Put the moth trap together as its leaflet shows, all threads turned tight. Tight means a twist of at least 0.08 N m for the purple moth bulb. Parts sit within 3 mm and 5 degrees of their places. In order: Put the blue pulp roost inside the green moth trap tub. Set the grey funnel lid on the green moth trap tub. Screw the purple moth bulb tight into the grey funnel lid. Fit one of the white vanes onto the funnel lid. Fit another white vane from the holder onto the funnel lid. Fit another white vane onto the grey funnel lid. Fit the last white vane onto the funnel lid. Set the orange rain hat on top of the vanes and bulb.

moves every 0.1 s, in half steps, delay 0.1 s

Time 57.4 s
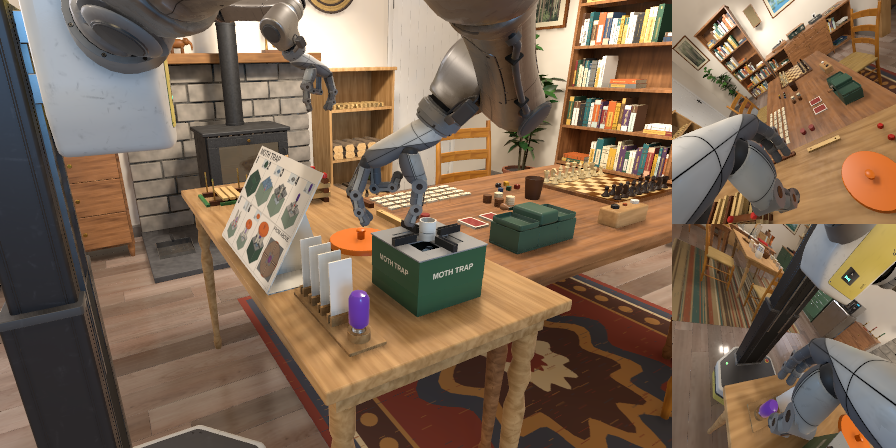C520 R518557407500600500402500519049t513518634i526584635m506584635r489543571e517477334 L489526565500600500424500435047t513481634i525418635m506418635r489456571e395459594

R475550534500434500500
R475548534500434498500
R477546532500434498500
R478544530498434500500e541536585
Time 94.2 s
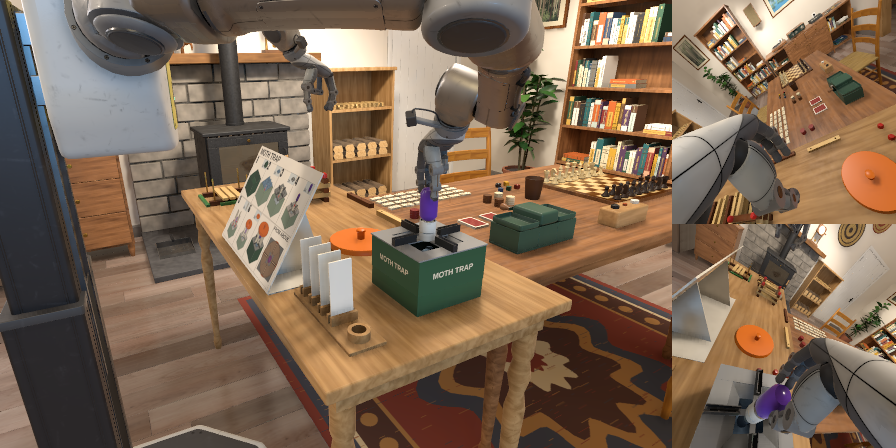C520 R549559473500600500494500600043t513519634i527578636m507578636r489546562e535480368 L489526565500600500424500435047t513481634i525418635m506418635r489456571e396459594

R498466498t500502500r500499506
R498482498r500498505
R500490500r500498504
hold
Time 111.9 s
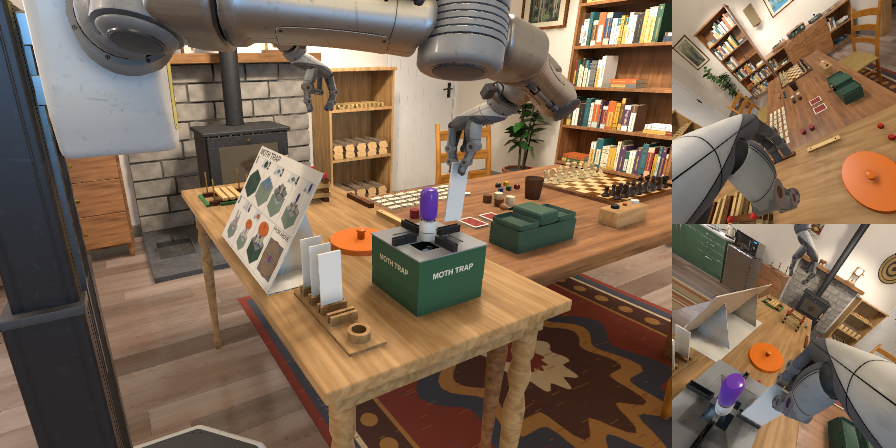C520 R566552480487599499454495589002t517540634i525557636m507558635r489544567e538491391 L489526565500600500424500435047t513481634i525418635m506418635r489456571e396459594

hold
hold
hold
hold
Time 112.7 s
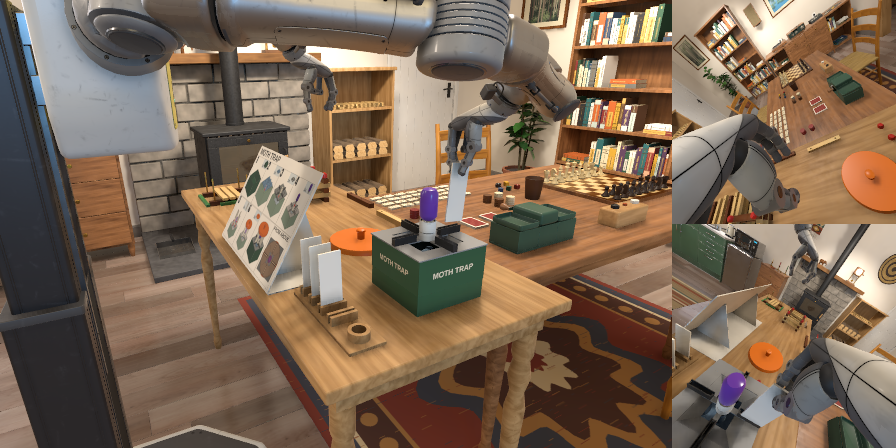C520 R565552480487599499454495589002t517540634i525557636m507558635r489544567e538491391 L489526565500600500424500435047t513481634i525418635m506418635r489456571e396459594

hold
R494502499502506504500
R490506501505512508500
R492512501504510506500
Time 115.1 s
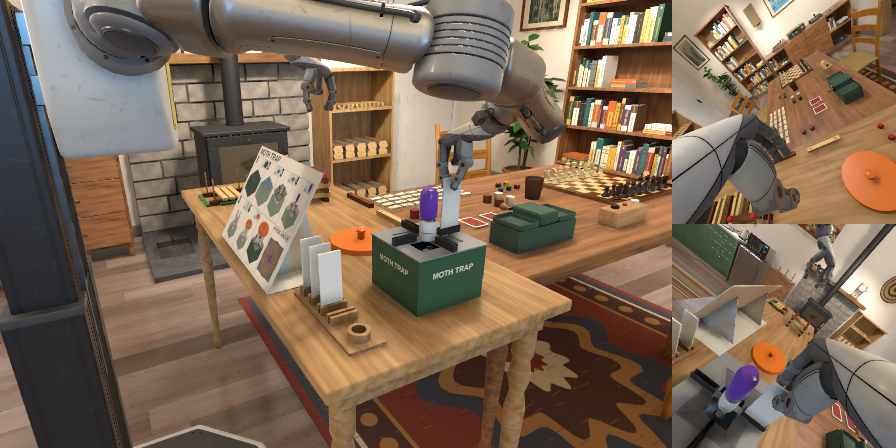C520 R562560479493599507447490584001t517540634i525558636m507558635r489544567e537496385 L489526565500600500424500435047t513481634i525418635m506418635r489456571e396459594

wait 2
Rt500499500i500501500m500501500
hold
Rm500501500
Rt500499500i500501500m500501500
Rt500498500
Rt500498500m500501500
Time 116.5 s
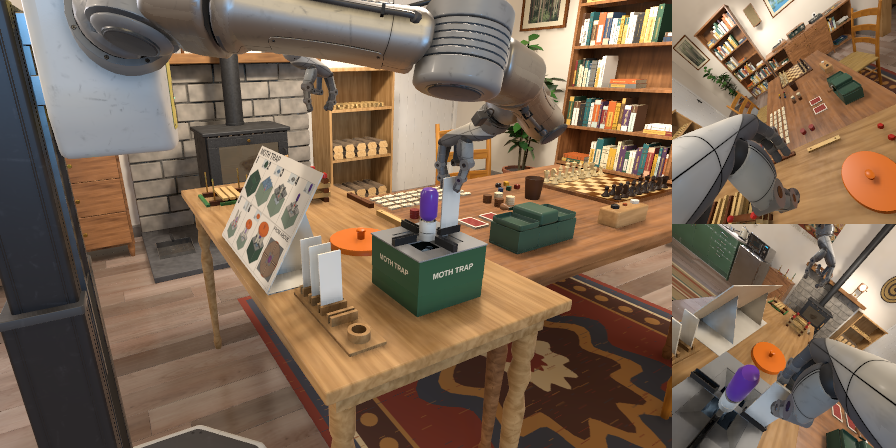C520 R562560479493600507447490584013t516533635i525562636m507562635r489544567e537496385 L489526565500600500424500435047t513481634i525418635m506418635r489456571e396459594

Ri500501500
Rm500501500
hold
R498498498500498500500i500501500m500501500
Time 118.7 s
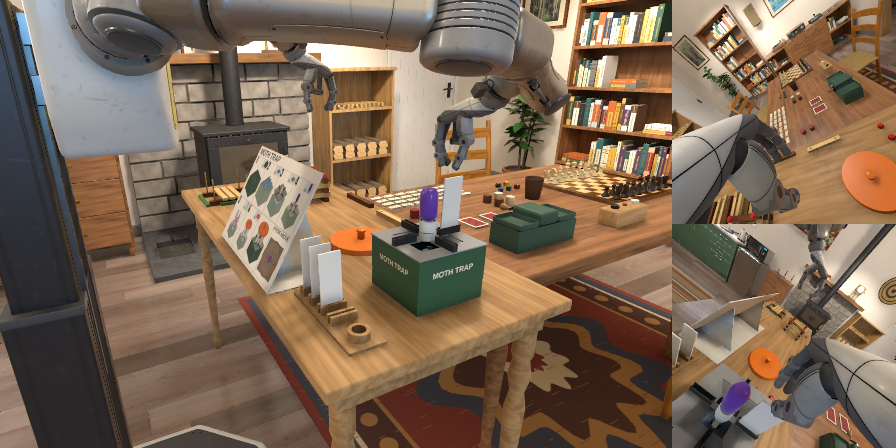C520 R558549477493600507448491585016t516534634i525566636m507566635r489543571e537489380 L489527565500600500424500435047t513481634i525418635m506418635r489456571e396459594

R410524459498502498500e487492437
R398534454496502498500e485494437
R394538453496504498500
R394538453496504496500
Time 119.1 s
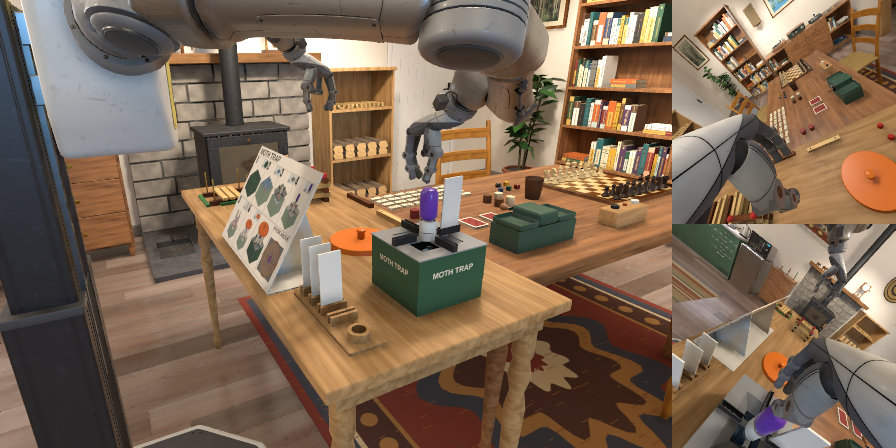C520 R538555468496600505449494586015t516535634i525566636m507566635r489543571e534487366 L489526565500600500424500435047t513481634i525418635m506418635r489456571e396459594

R394540453
R394540455496502498500
R396540455496504498500
R396540455496504498500
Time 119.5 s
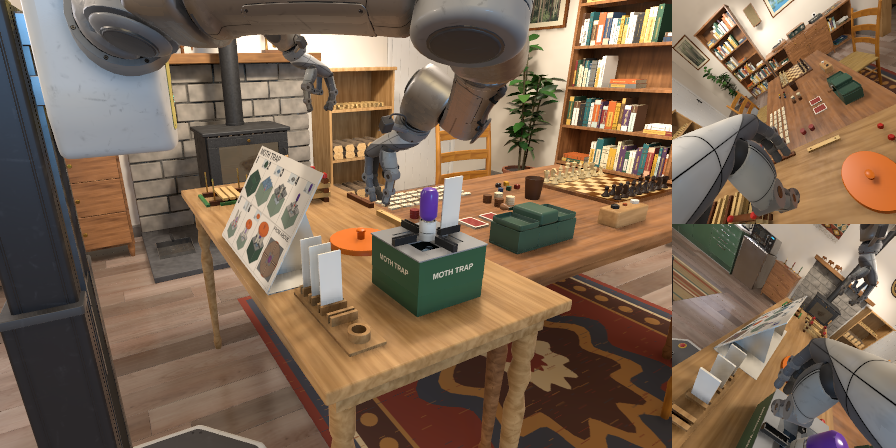C520 R517564458499600502451498587015t516535634i525566636m507566635r489543571e531485357 L489526565500600500424500435047t513481634i525418635m506418635r489456571e396459594

R396542455496502498500
R406546458496502498500
R421548464
R452546480
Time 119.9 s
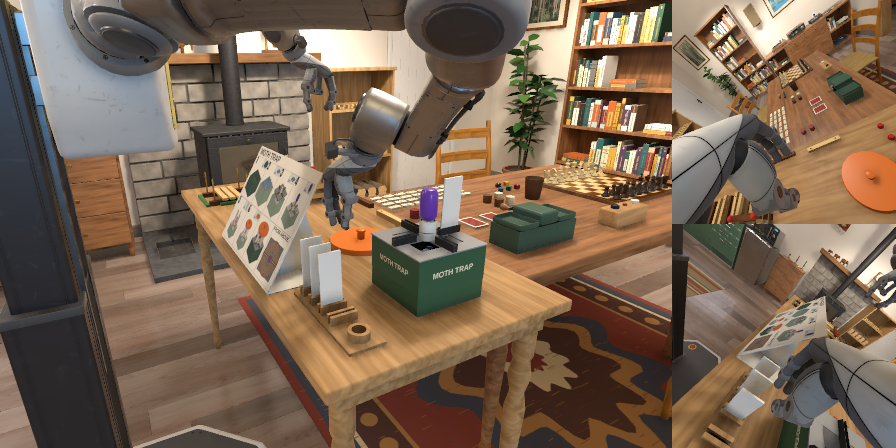C520 R498574450501600500453500588015t516535634i525566636m507566635r489543571e530484355 L489526565500600500424500435047t513481634i525418635m506418635r489456571e396459594

R481538492
R498524498
hold
R498502500
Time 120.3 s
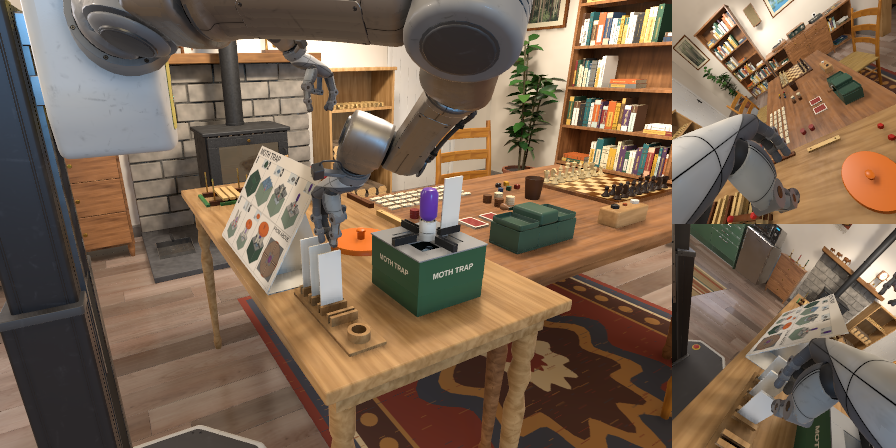C520 R496579449500600500453500588015t516535634i525566636m507566635r489543571e530488356 L489526565500600500424500435047t513481634i525418635m506418635r489456571e396459594

hold
hold
R498498498
hold
hold
hold
R498498500
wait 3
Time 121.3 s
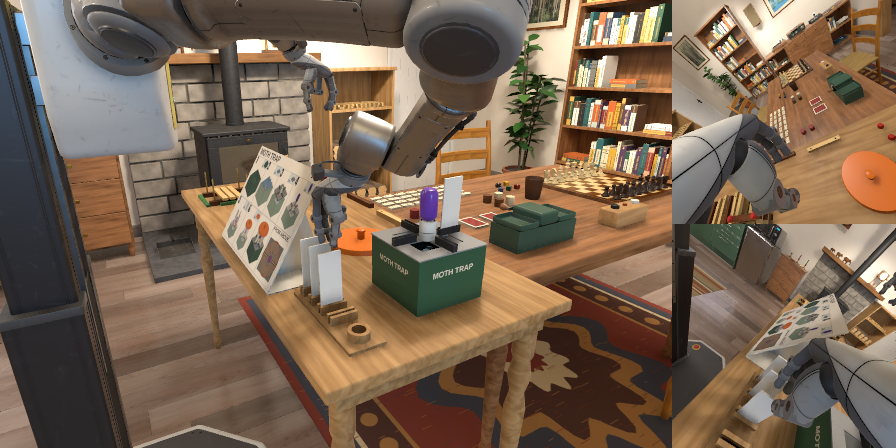C520 R496579449500600500453500588015t516535634i525566636m507566635r489543571e530488356 L489526565500600500424500435047t513481634i525418635m506418635r489456571e396459594

R496512498502496500500
R496526498504494502500
R496536496504494502500
R498540496
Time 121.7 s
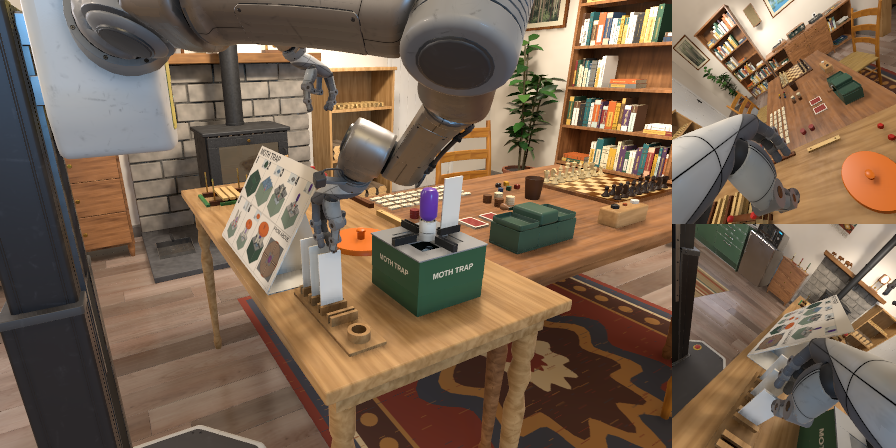C520 R496584449499600501450498587015t516535634i525566636m507566635r489543571e529493356 L489526565500600500424500435047t513481634i525418635m506418635r489456571e396459594

R498536498
R498526500
R498512500
hold
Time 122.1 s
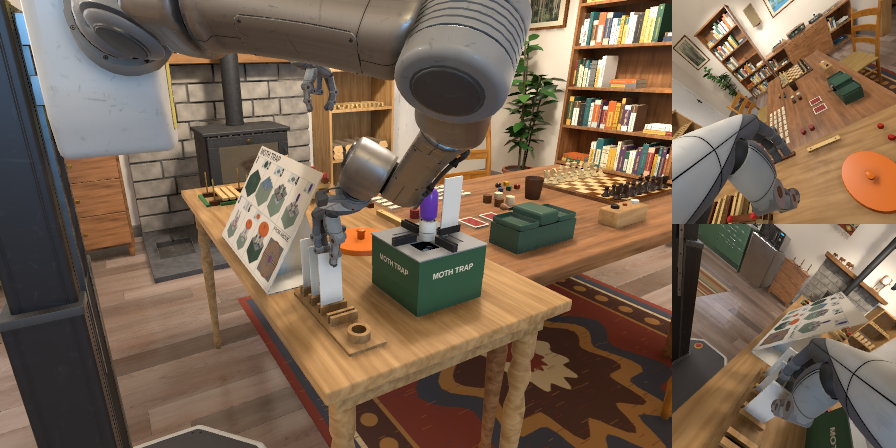C520 R496590449499600502450498586015t516535634i525566636m507566635r489543571e529497356 L489526565500600500424500435047t513481634i525418635m506418635r489456571e396459594

hold
Rt500501500i500497499m500499500
Rt501505500i500494499m500496500
Ri500494500m500496500
Rt501505500m500495500
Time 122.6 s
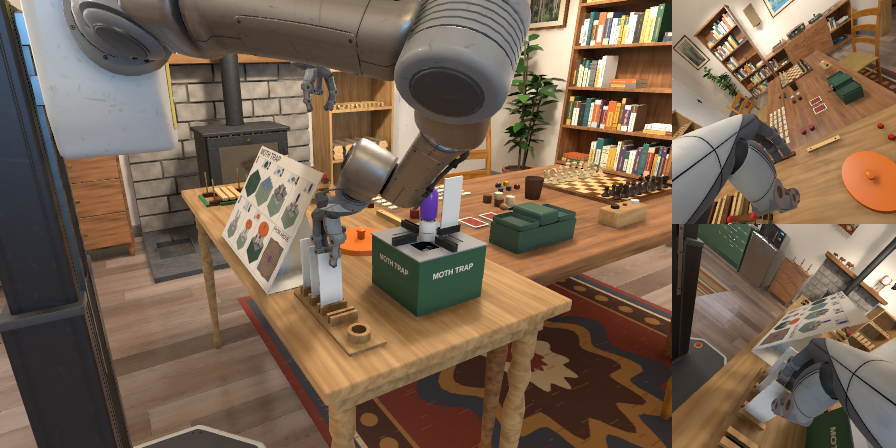C520 R496590449499600502450498586009t516537634i525562635m507564635r489543571e529497356 L489526565500600500424500435047t513481634i525418635m506418635r489456571e396459594

Rt501504500i500496500m500495500
Rt501504500i500494500m500495500
Rt500502500m500495500
Rt500502499i500498499m499500500
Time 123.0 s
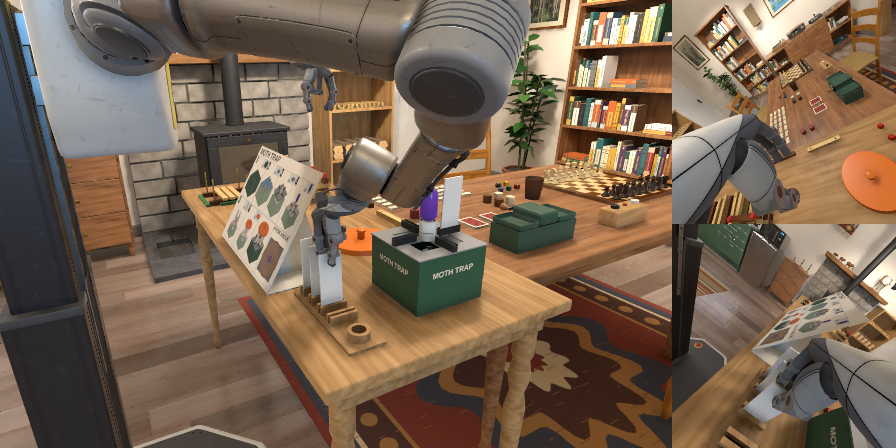C520 R496590449499600502450498586001t517540635i526558636m507558635r489543571e529497356 L489526565500600500424500435047t513481634i525418635m506418635r489456571e396459594

R498496498t500503498r500500499
R498476498i499500499r500500498
R496450500t501504499m500500499r500501497e506462499
R496416500500492498500
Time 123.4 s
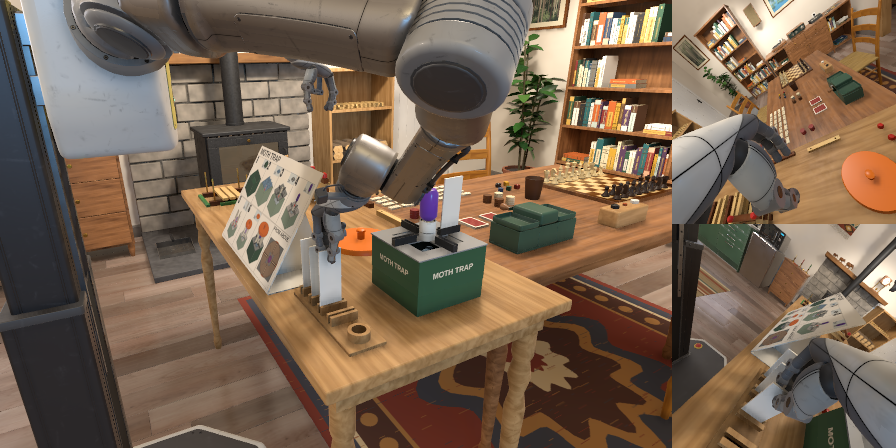C520 R496585449499600502450498586002t517541634i526559636m506559635r489544569e529493356 L489526565500600500424500435047t513481634i525418635m506418635r489456571e396459594

R498392500498480498500
R512382495498472498500
R529386492498468500500
R549414484498456500500
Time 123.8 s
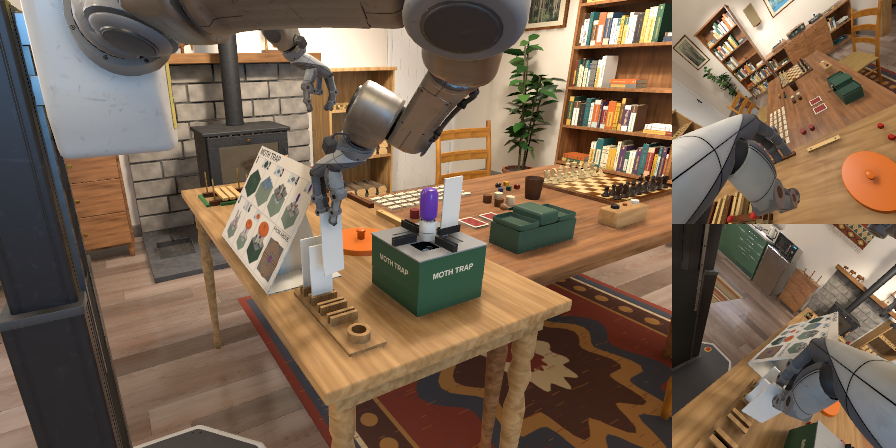C520 R499563448501600501436500577002t517541634i525559636m507560635r489544568e529481352 L489526565500600500424500435047t513481634i525418635m506418635r489456571e396459594

R569444480498442500500
R586468477498436500500
R598480478498436500500
R603486485498436500500
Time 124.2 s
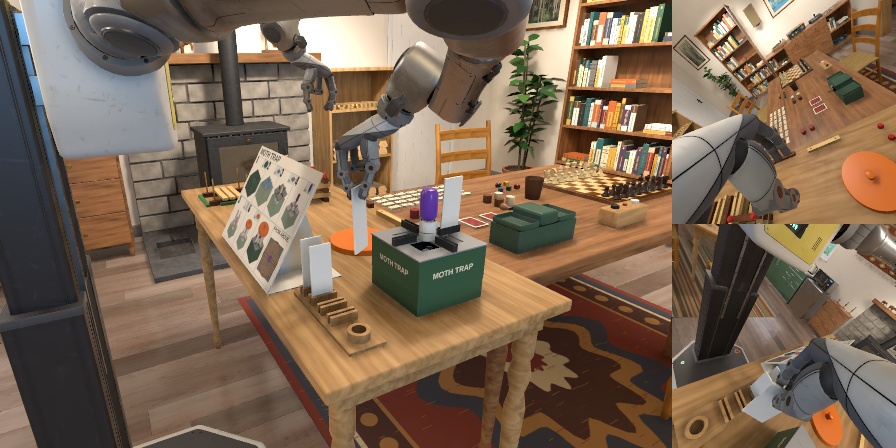C520 R513554444501600501412500548002t517541634i525559636m507560635r489544568e529480354 L489526565500600500424500435047t513481634i525418635m506418635r489456571e396459594

R604486495500434500500
R601486510504436502500
R600488522506436503500
R595490532508436505500
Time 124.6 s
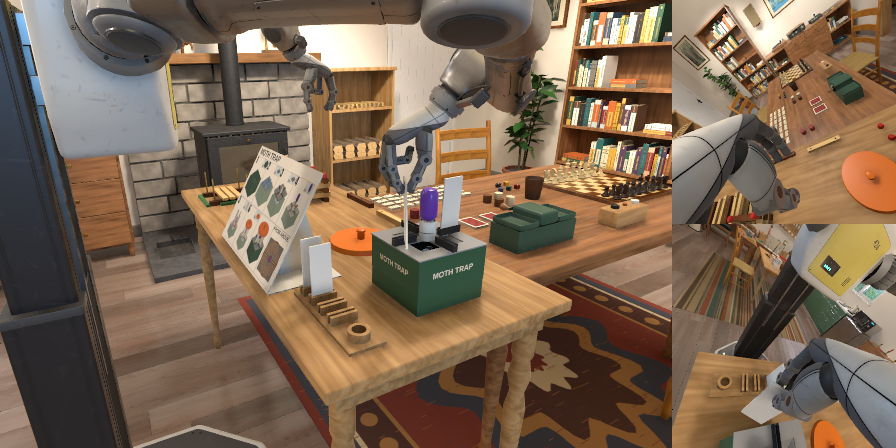C520 R537552445497600504400497499002t517541634i525559636m507560635r489544568e536482371 L489526565500600500424500435047t513481634i525418635m506418635r489456571e396459594

R590490539508436503500
R577494538508440503500
R561498533508448503500
R544504524504468502500
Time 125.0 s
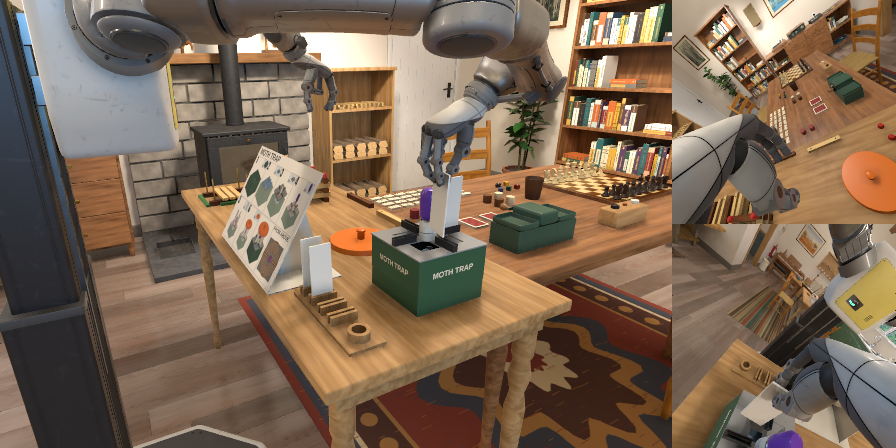C520 R553550453490599509410494458002t517541634i525559636m507560635r489544568e538484393 L489527565500600500424500435047t513481634i525418635m506418635r489456571e396459594

R532510517
R519510506
R508506501
hold
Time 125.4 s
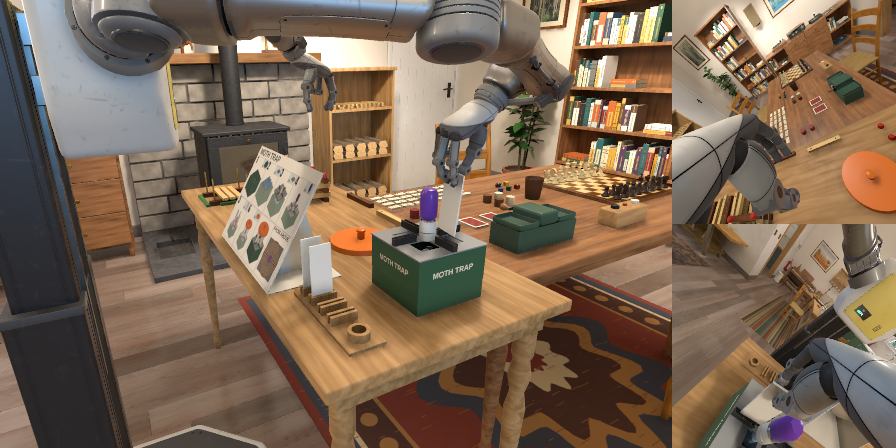C520 R558552456489599508412494453002t517541634i525559636m507560635r489544568e538485400 L489526565500600500424500435047t513481634i525418635m506418635r489456571e396459594

hold
R498498496500500498500
hold
hold
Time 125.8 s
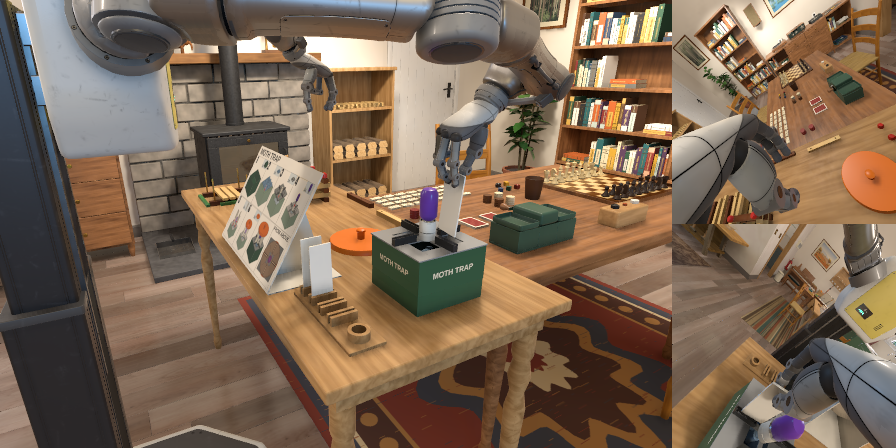C520 R558552456490599508412495453002t517541634i525559636m507560635r489544568e538485400 L489526565500600500424500435047t513481634i525418635m506418635r489456571e396459594

R496504496500502502500
R494510495498504504500
R496514494498504504500
R498514496
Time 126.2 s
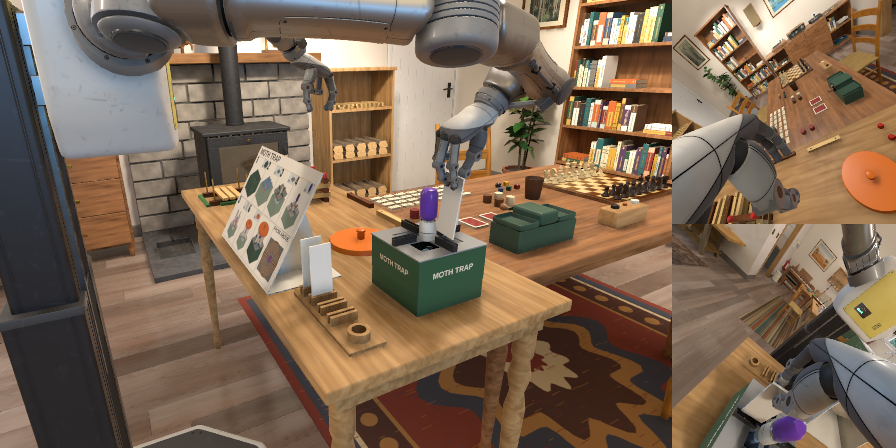C520 R557554456488599507411493455002t517541634i525559636m507560635r489544568e538487400 L489526565500600500424500435047t513481634i525418635m506418635r489456571e396459594

R498514498
R498512498
R499508494
R501502490
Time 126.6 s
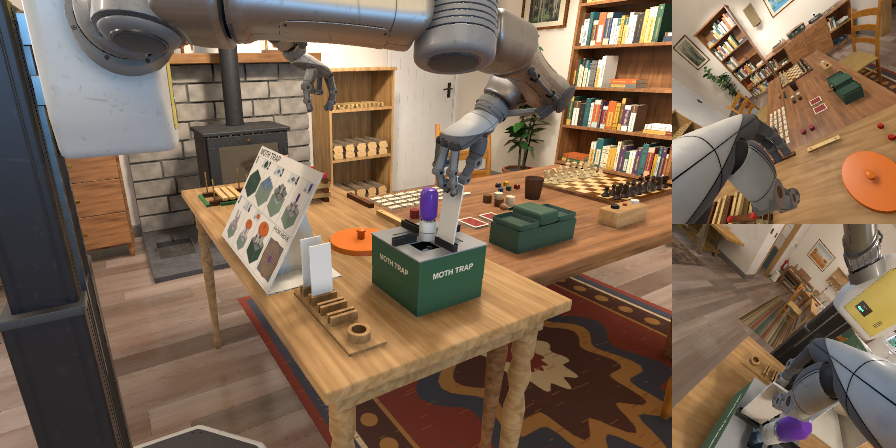C520 R558557456488599507411493455002t517541634i525559636m507560635r489544568e538488401 L489526565500600500424500435047t513481634i525418635m506418635r489456571e396459594

R499500492
R496502498496500498500
R494504504494500497500
R493506511492500495500
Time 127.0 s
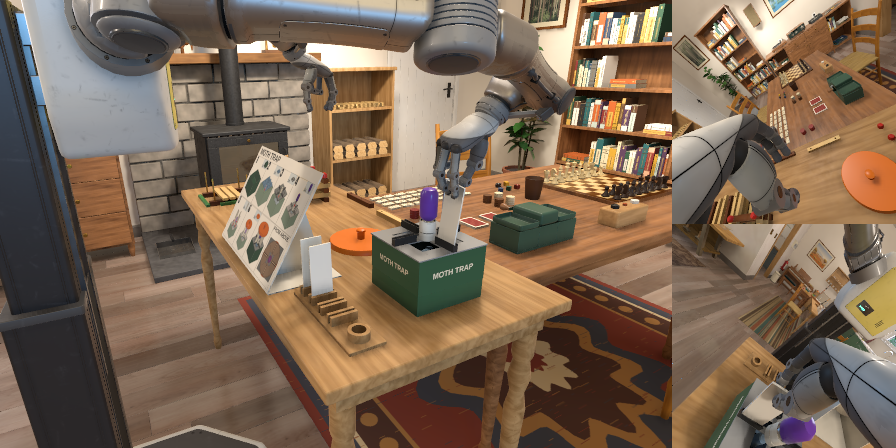C520 R558558455489599505411493455002t517541634i525559636m507560635r489544568e538489401 L489526565500600500424500435047t513481634i525418635m506418635r489456571e396459594

R489508513489500493500
R489508513489498493500
R491506511492486495500
R493502507494474499500
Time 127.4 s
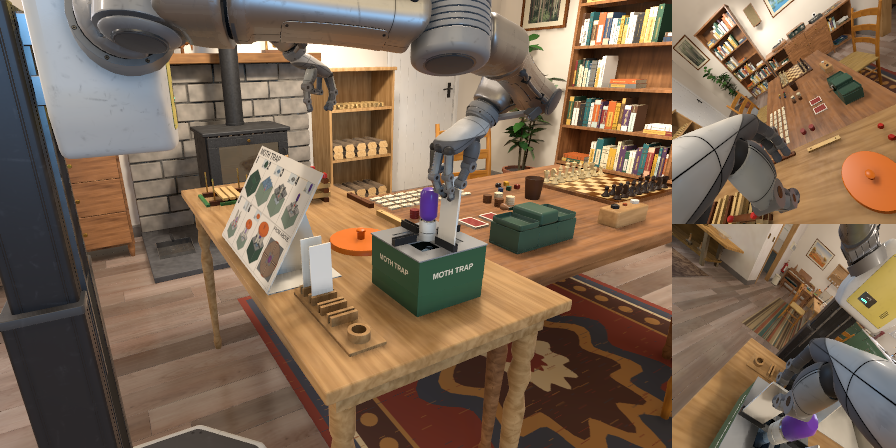C520 R556560458493600498412493452002t517541634i525559636m507560635r489544568e537489407 L489526565500600500424500435047t513481634i525418635m506418635r489456571e396459594

R494502502498480498500
hold
R500502496500498500500t500502500i500497499m500499500
hold
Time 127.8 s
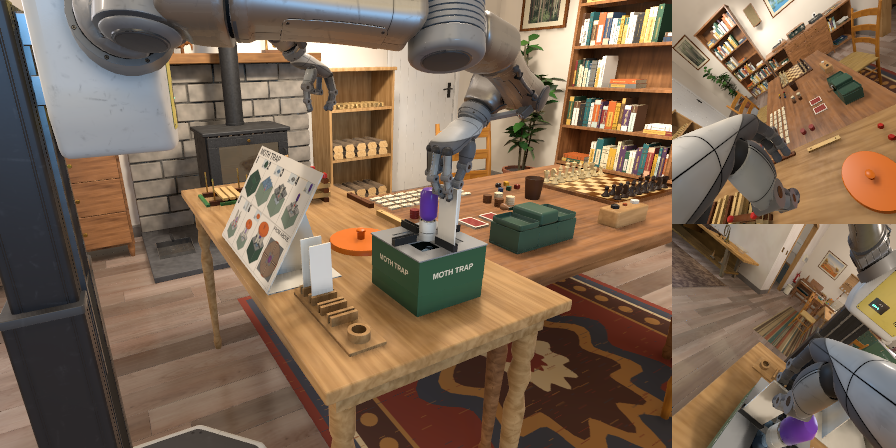C520 R556560458494600496417493445001t517541634i526559636m506559635r489544568e537488409 L489526565500600500424500435047t513481634i525418635m506418635r489456571e396459594

hold
hold
Rt500499500i500501500m500501500
hold
hold
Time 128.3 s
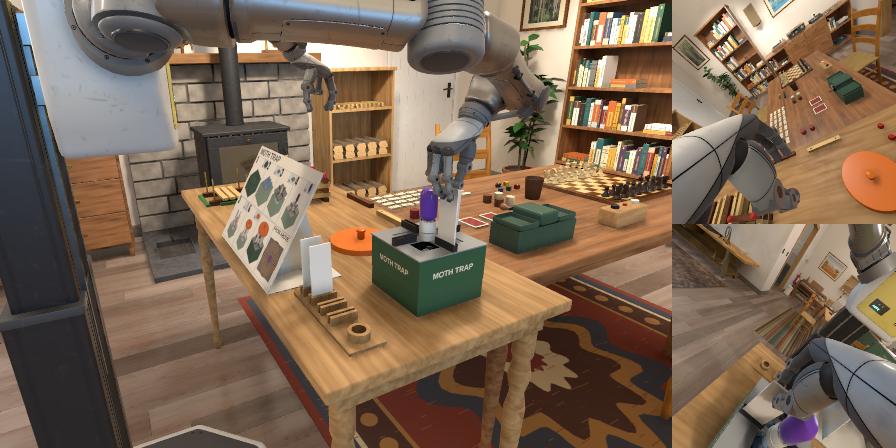C520 R556560459494600496417493444003t517540635i526560636m507559635r489544568e537488410 L489527565500600500424500435047t513481634i525418635m506418635r489456571e396459594

Rt500499500i500501500m500501500
hold
Ri500501500m500501500
Ri500501500
Rt500499500m500501500
Ri500501500
Rm500501500
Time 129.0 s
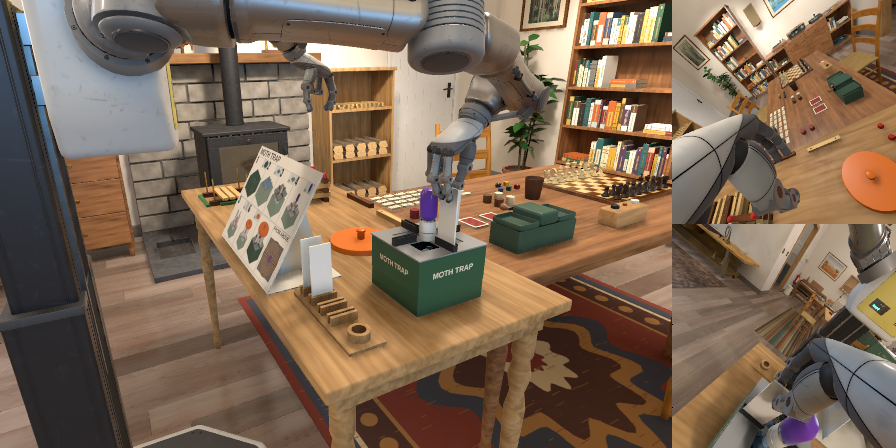C520 R556560458494600496417493445006t517539635i526561636m507561635r489544568e537488410 L489526565500600500424500435047t513481634i525418635m506418635r489456571e396459594

Ri500501500
Rt500499500m500501500
Ri500501500
Rm500501500
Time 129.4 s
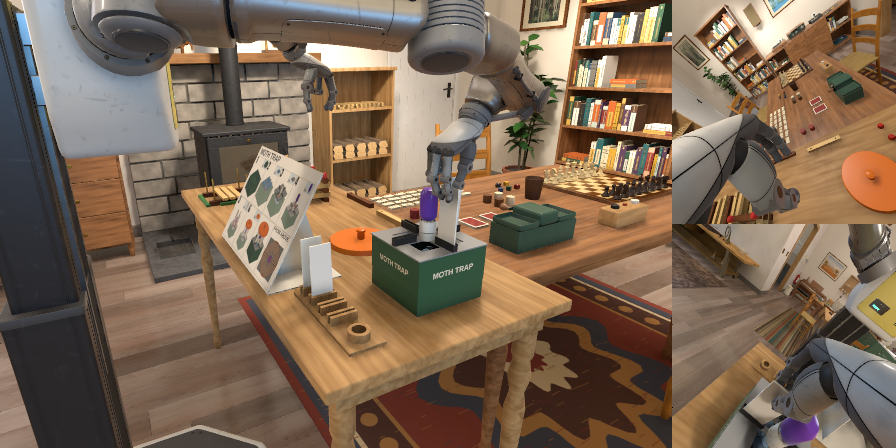C520 R556560458494600496417493445008t516538635i526562636m507561635r489544568e537488410 L489526565500600500424500435047t513481634i525418635m506418635r489456571e396459594

Ri500501500
Rm500501500
Rt500499500i500501500
Rm500501500
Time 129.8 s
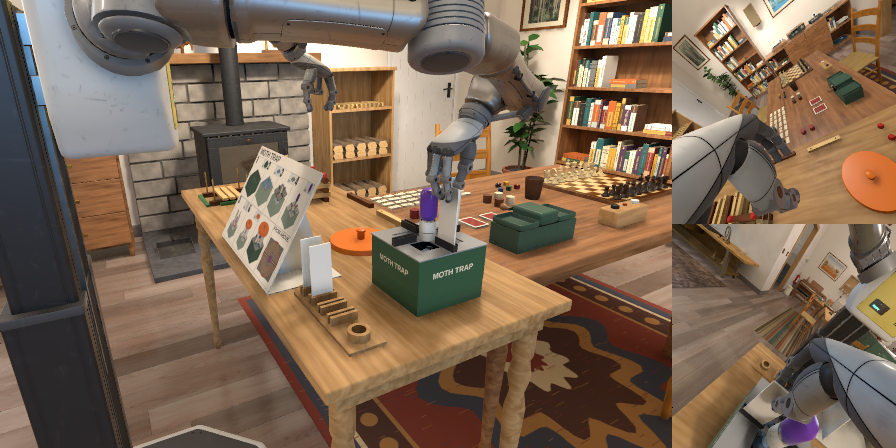C520 R556560458494600496417493445009t516537635i526563636m507563635r489544568e537488410 L489526565500600500424500435047t513481634i525418635m506418635r489456571e396459594

Ri500501500
Rm500501500
R498496496i500501500e499492510
R498484496t500499500m500501500e501484510
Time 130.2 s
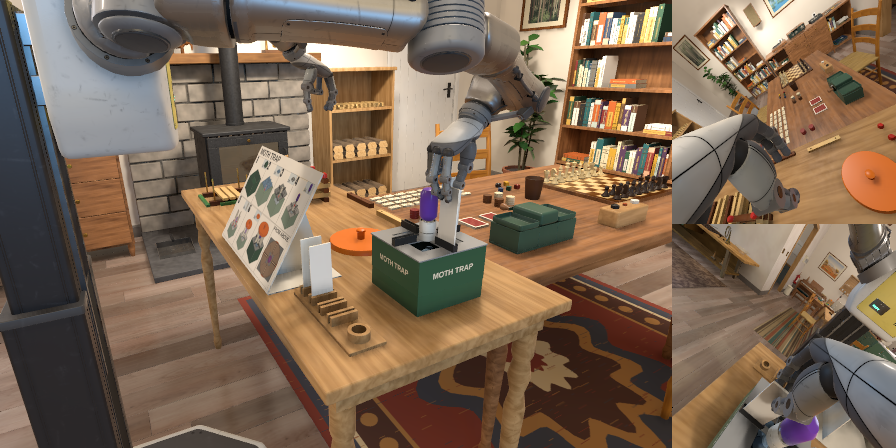C520 R556561458494600496417493445011t516537635i526564636m507564635r489544568e537488410 L489526565500600500424500435047t513481634i525418635m506418635r489456571e396459594

R498468496i500501500m500501500e500474504
R496456496m500501500e500466502
R498450498i500501500m500501500e501460506 Le508502499
R498458498m500501500e501466508
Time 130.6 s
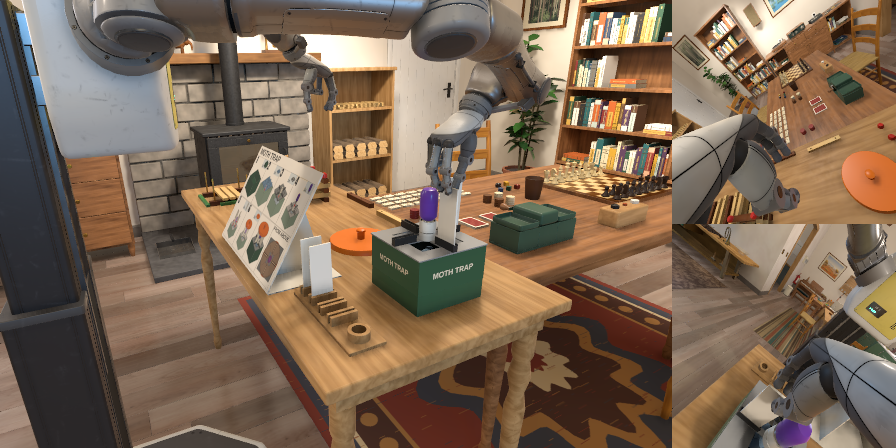C520 R556554458494600496417493445013t516536635i526565636m507565635r489544568e537480409 L489526565500600500424500435047t513481634i525418635m506418635r489456571e396459594

R498470496i500501500m500501500e499478508
R500482496m500502500
Ri500501500
hold
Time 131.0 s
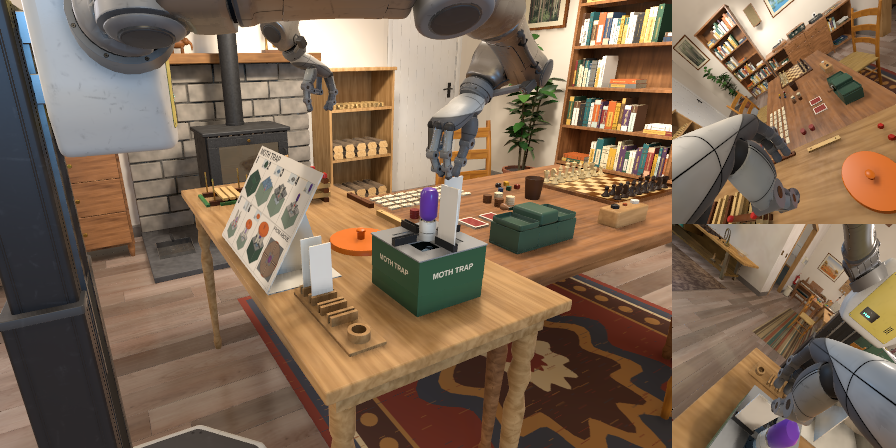C520 R556548458494600496417493445014t516536635i526566636m507566635r489544568e537476409 L489526565500600500424500435047t513481634i525418635m506418635r489456571e396459594

Ri500501500m500502501
hold
Ri500501500
hold
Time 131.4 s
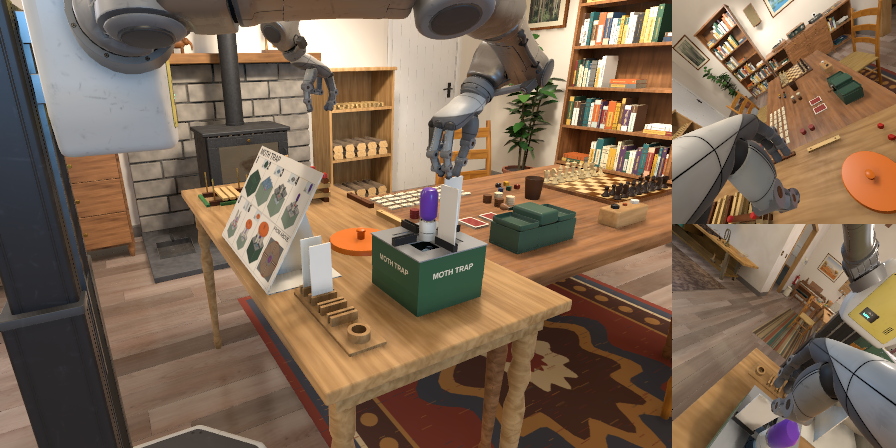C520 R556549458494600496417493445016t516536635i526567636m507568636r489544568e537476409 L489526565500600500424500435047t513481634i525418635m506418635r489456571e396459594

Ri500501500
R498498496
hold
hold
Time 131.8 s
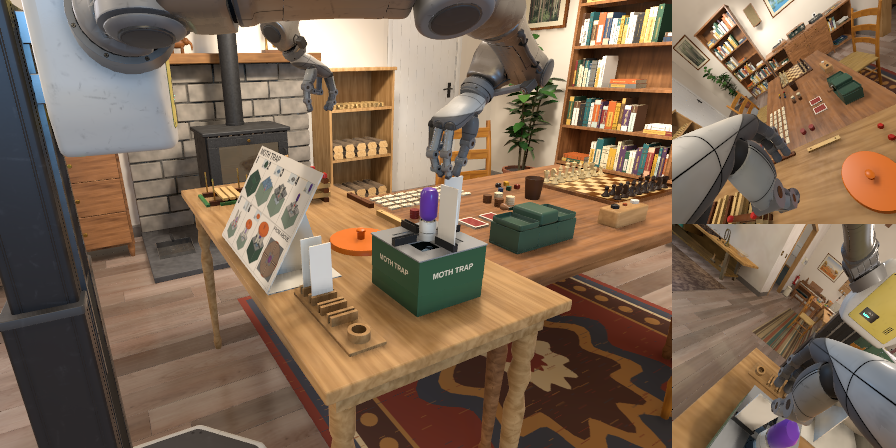C520 R556549458494600496417493445016t516536635i526568636m507568636r489544568e537476409 L489526565500600500424500435047t513481634i525418635m506418635r489456571e396459594

hold
R476498496i499498500m500498500r500499504
R452500498500504500500
R436504497500518500500
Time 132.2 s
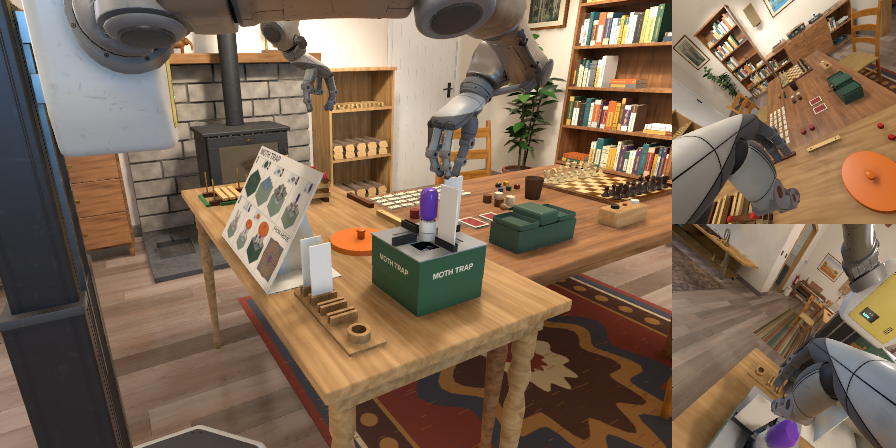C520 R553549458494600496417493445016t516536635i526567636m507568636r489544570e538475406 L489527565500600500424500435047t513481634i525418635m506418635r489456571e396459594

R434510498500536498500
R436514497502552498500
R440516497502562498500
R434518498502566498500
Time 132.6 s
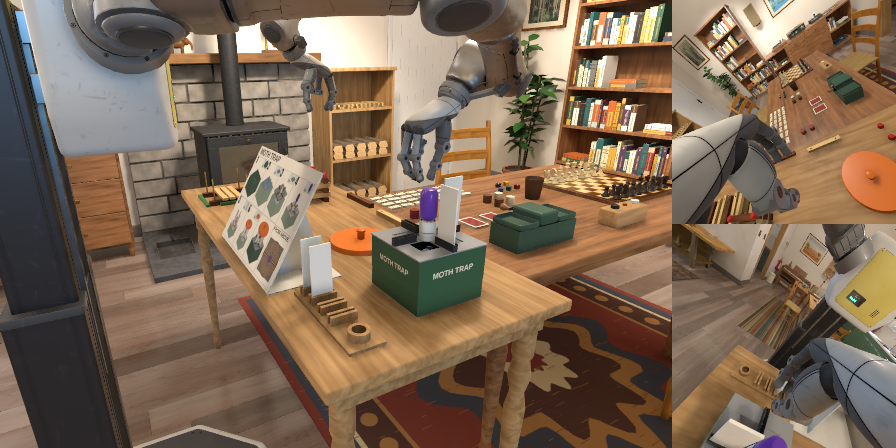C520 R542551458495600497407495464015t516536635i525566636m507566636r489543572e538476398 L489526565500600500424500435047t513481634i525418635m506418635r489456571e396459594

R424520498502568498500
R414522499502568500500e492506424 Le506504499
R408524500502568500500
R406526500502566500500
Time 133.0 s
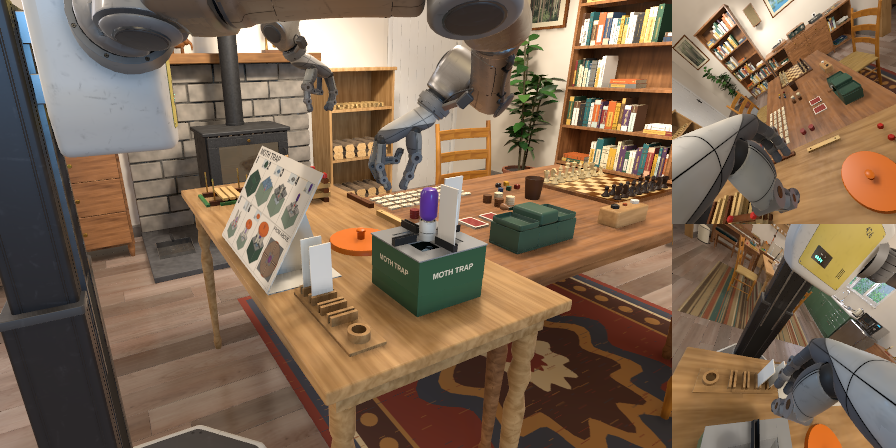C520 R527555458497600499401497510015t516536635i525566636m507566636r489543572e538478382 L489526565500600500424500435047t513481634i525418635m506418635r489456571e396459594

R410526500502566498500
R418526499502568498500
R424524498502568498500
R430524500502566498500
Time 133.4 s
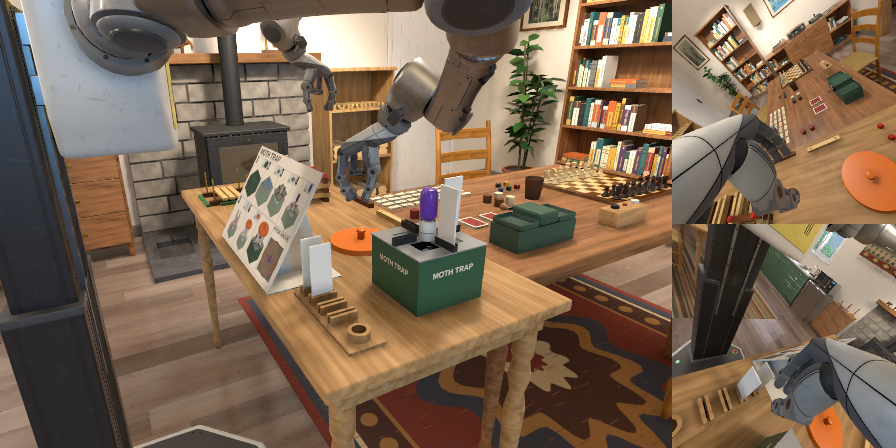C520 R509561459499600499416500555015t516536635i525566636m507566636r489543572e535477370 L489526565500600500424500435047t513481634i525418635m506418635r489456571e396459594

R432528502502560498500
R436550501504548500500
R440568501504532502500
R460564499502516502500
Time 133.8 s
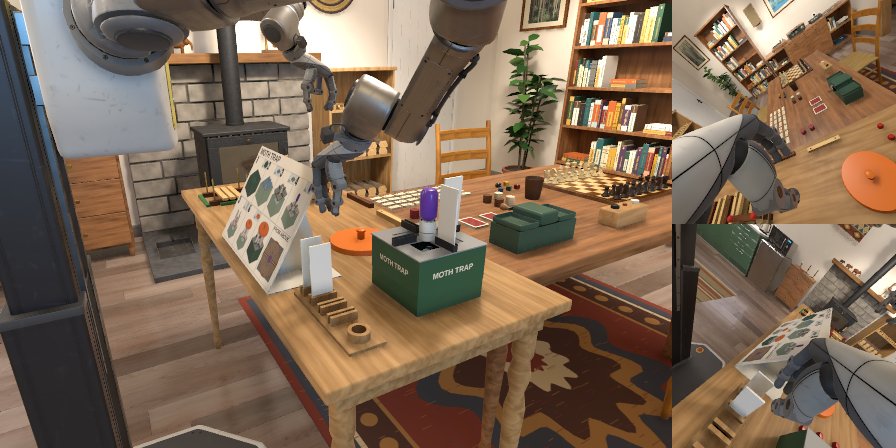C520 R494571459501600500449500586015t516536635i525566636m507566636r489543572e537469379 L489526565500600500424500435047t513481634i525418635m506418635r489456571e396459594

R482546500
R494526499
R496512496
hold
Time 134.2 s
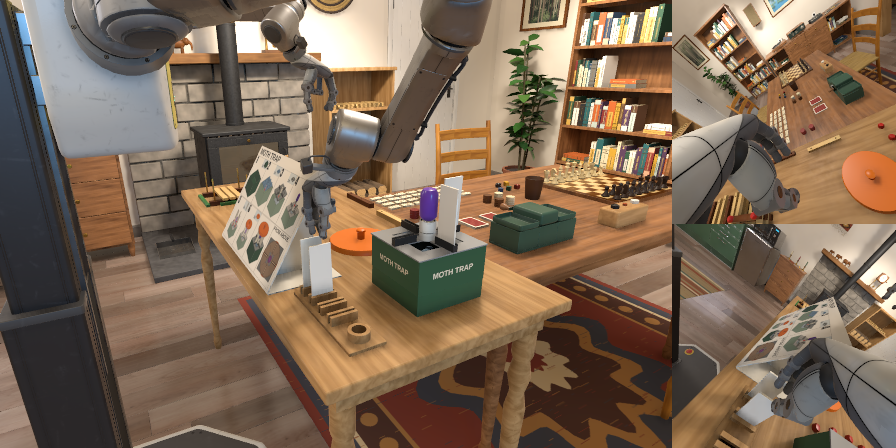C520 R491579459500600501452499588015t516536635i525566636m507566636r489543572e538468388 L489527565500600500424500435047t513481634i525418635m506418635r489456571e396459594

hold
hold
hold
hold
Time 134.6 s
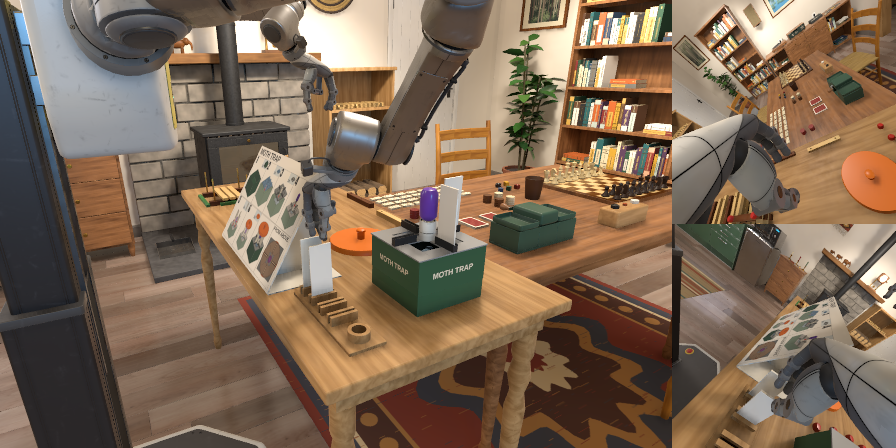C520 R491580459500600501452499588015t516536635i525566636m507566636r489543572e538468388 L489526565500600500424500435047t513481634i525418635m506418635r489456571e396459594

hold
R492498499e501498510
Re501498510
hold
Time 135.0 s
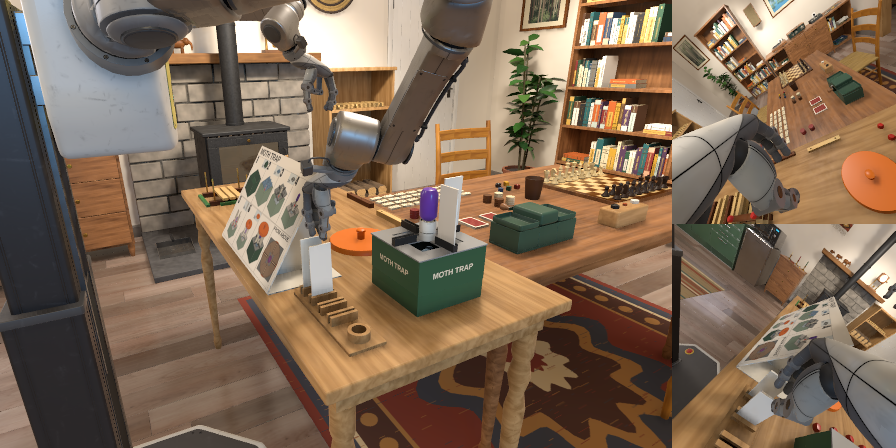C520 R491579459500600501452499588015t516536635i525566636m507566636r489543572e538467390 L489526565500600500424500435047t513481634i525418635m506418635r489456571e396459594

hold
R494500499
R492502499
R492512499502496500500e500564450
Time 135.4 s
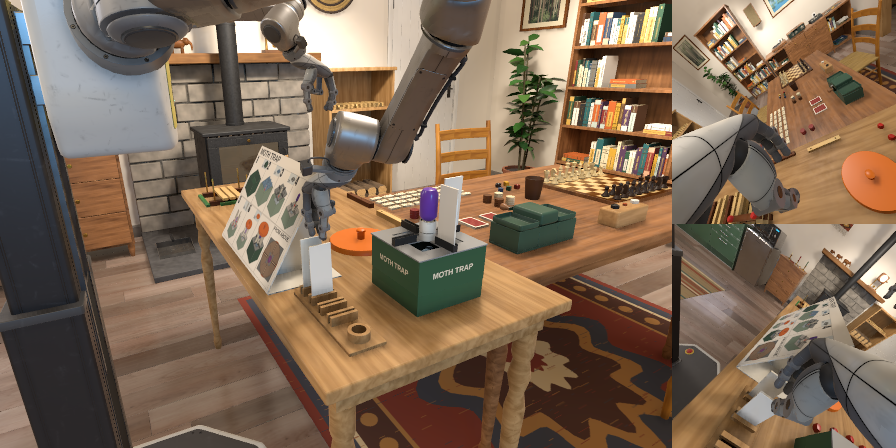C520 R491580459500600501452499588015t516536635i525566636m507566636r489543572e538466391 L489526565500600500424500435047t513481634i525418635m506418635r489456571e396459594

R494524497502494502500e498594424
R497536490e496582450
R496540494502498500500
R496536498
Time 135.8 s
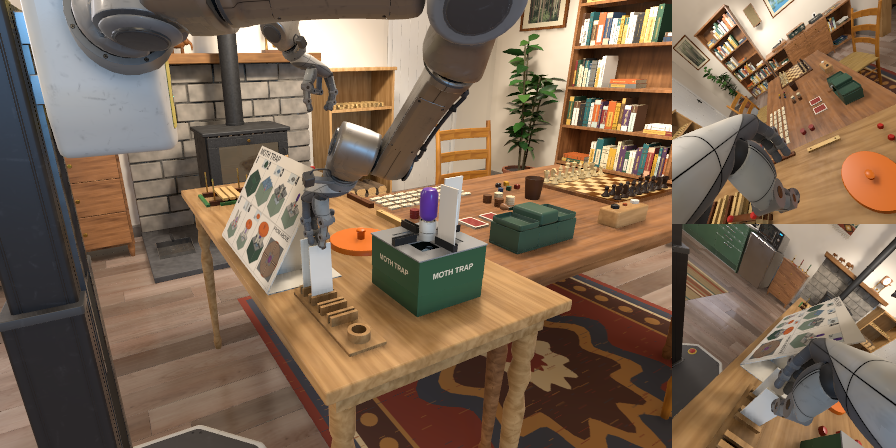C520 R490587458499600502450498586014t516536635i525566636m507566636r489543572e538481382 L489526565500600500424500435047t513481634i525418635m506418635r489456571e396459594

R496526500
hold
hold
R496498498
